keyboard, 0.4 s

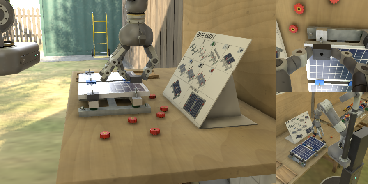R -9 211 1076, -2 99 12, -99 0 -17, 37, tips 0 -32 176, 30 110 168, 0 28 178, -30 111 168. Base. Camera 348, 0 25 97, 100 1 0

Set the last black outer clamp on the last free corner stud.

> f3 x15
